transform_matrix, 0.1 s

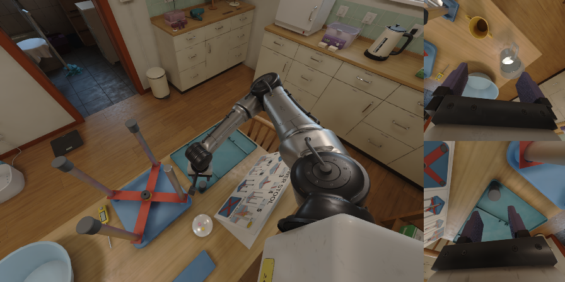R 339 -315 143, 0 0 -100, 95 33 0, 50. L 360 330 310, 0 0 -100, 0 100 0, 94. Base. Camera 188 -67 809, 22 -54 -81, -92 -38 0
right matrix: -0.327 0.945 -0.003 0.339 0.945 0.327 -0.001 -0.315 0.000 -0.003 -1.000 0.143; gripper: 0.050
left matrix: -1.000 0.000 0.000 0.360 0.000 1.000 0.001 0.330 0.000 0.001 -1.000 0.310; gripper: 0.094
base: 0.000 0.000 0.000

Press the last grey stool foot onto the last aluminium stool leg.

right matrix: -0.327 0.945 0.001 0.339 0.945 0.327 -0.001 -0.315 -0.001 0.001 -1.000 0.104
left matrix: -1.000 0.000 0.000 0.360 0.000 1.000 0.000 0.330 0.000 0.000 -1.000 0.310
